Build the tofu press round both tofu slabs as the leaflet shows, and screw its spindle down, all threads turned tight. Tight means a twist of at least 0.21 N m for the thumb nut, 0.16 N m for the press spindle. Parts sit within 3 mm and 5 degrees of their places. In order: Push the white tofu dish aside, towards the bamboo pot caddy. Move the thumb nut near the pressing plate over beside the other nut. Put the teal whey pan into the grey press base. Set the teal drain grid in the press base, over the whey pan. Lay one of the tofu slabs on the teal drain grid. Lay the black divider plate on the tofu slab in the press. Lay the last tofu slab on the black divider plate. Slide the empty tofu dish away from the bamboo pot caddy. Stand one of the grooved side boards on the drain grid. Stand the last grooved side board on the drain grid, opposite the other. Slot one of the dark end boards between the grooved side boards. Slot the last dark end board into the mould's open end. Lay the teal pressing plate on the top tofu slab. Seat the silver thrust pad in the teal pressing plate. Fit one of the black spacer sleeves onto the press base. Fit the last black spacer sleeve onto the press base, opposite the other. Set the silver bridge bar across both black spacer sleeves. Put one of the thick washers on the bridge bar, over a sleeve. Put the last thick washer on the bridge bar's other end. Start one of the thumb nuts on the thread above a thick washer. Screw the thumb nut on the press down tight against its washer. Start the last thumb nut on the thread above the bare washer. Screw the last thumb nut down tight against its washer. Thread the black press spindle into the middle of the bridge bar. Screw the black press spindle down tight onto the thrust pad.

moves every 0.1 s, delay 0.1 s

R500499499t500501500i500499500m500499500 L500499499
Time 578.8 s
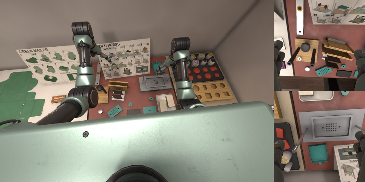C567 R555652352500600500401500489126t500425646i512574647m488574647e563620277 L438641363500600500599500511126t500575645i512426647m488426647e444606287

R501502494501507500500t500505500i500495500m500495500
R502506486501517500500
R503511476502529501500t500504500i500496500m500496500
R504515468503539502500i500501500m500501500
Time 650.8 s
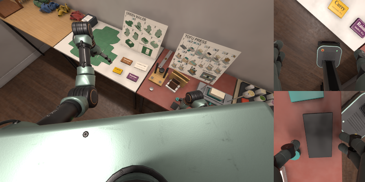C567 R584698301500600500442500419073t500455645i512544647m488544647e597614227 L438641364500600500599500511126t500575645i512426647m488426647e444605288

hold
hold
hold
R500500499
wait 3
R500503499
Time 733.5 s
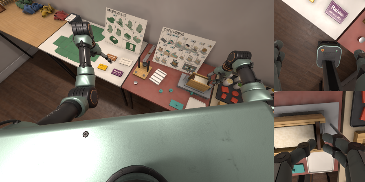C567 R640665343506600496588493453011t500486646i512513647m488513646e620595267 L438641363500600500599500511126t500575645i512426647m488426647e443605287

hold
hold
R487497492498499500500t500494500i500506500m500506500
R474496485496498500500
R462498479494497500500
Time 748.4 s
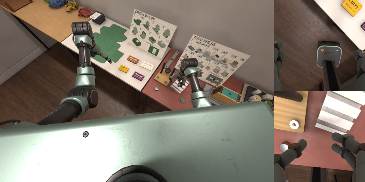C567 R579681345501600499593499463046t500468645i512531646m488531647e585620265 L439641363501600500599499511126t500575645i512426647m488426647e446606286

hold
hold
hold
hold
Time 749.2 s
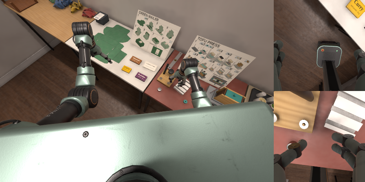C567 R578681346500600500593500463046t500468645i512531646m488531647e583620266 L438641363500600500599500511126t500575645i512426647m488426647e444605287

hold
R491504498
R479510497501500501500
R468516496501499502500
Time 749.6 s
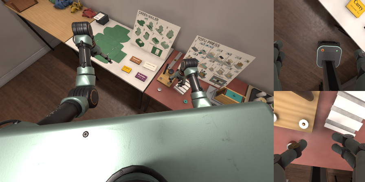C567 R575683346499600500593501463046t500468645i512531646m488531647e579622266 L438641363500600500599500511126t500575645i512426647m488426647e443606287

R462520494501499502500
R458519495
R459516495500500500500
R466512493499499499500
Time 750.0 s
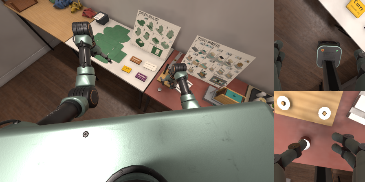C567 R559691344497600501593503464046t500468645i512531646m488531647e565624265 L438641363500600500599500511126t500575645i512426647m488426647e444605287

R477509491
R488506493500498499500
R496502496500498498500
R499500498
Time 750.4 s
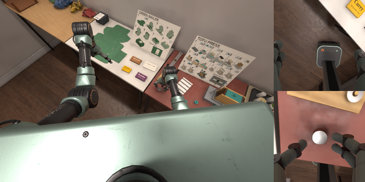C567 R551695342499600500594501466046t500468645i512531646m488531647e559625263 L438641363500600500599500511126t500575645i512426647m488426647e444605287

hold
R500499499501500500500
hold
hold
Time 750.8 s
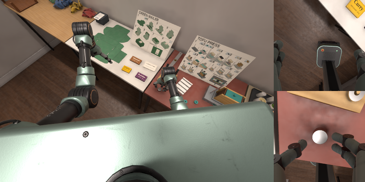C567 R550696341500600500594500467046t500468645i512531646m488531647e559625263 L438641363500600500599500511126t500575645i512426647m488426647e444605287

hold
R501503500
R501507501
R501510501
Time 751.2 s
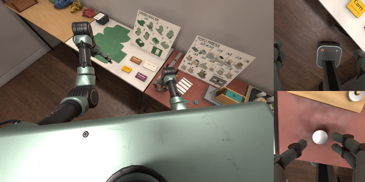C567 R551697342500600500594500467046t500468645i512531646m488531647e559625263 L438641363500600500599500511126t500575645i512426647m488426647e444605287

R501511500
R500509499
R500506499
hold
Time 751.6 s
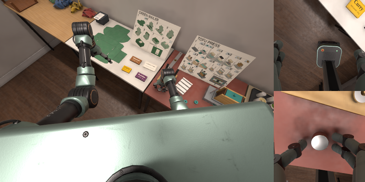C567 R551701342500600500594500467046t500468645i512531646m488531647e559624264 L438641363500600500599500511126t500575645i512426647m488426647e444605287

hold
R500499499
hold
Rt500504500i500496500m500496500
Rt500505500i500495500m500495500
R499499498t500505500
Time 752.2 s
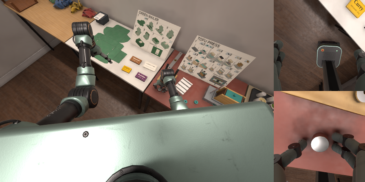C567 R551702342500600500594500467043t500470646i512529646m488529647e559624265 L438641363500600500599500511126t500575645i512426647m488426647e444605287

Rt500505500i500495500m500495500
Rt500505500i500495500m500495500
Rt500505500i500495500m500495500
Rt500505500i500495500m500495500
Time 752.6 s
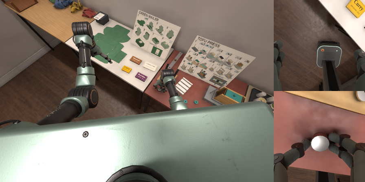C567 R551702342500600500594500467031t500476645i512523646m488524646e559624264 L438641363500600500599500511126t500575645i512426647m488426647e444605287

Rt500501500i500499500m500495500
Rt500503499i500498499m500498499
Rt500509497i500493498m500494498
Rt500515494i500489496m500490496
Rt500517493i500488496m500488496
Rt500516494i500487496
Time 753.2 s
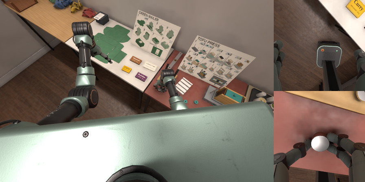C567 R551702342500600500594500467026t500479645i512521646m488521646e559624264 L438641363500600500599500511126t500575645i512426647m488426647e444605287

hold
hold
Ri500488497
hold
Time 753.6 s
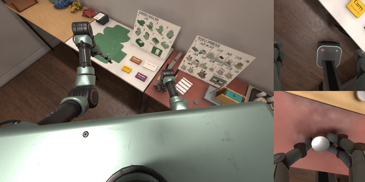C567 R551702342500600500594500467025t500479645i512521646m488521646e559624264 L438641363500600500599500511126t500575645i512426647m488426647e444605287

hold
hold
hold
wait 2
R500491499
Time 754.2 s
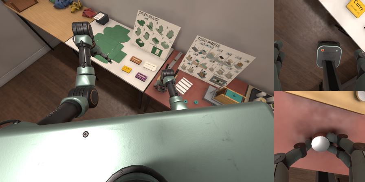C567 R551702342500600500594500467025t500479645i512521646m488521646e559624264 L438641363500600500599500511126t500575645i512426647m488426647e444605287

R503482498
R516474495500501501500
R532469491500502501500
R546472488
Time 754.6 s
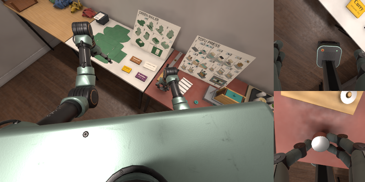C567 R558692340499600501594501465025t500479645i512521646m488521646e566625260 L438641363500600500599500511126t500575645i512426647m488426647e444605287

R554479487500501500500
R558482487499501499500
R557483487
R556484488500500499500
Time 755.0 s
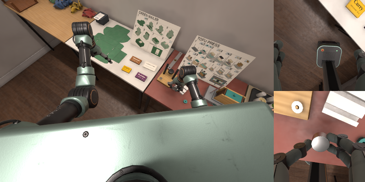C567 R582684335500600500593500464025t500479645i512521646m488521646e589620255 L438641363500600500599500511126t500575645i512426647m488426647e444605287

R556484488
R557482486499501499500
R556482485498501500500
R557482484497501499500
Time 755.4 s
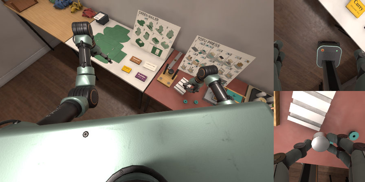C567 R606677329501600499593499463025t500479645i512521646m488521646e613606251 L438641363500600500599500511126t500575645i512426647m488426647e444605287

R556482482495501499500
R555481481494501498500
R553481482494502498500
R553481482494503498500
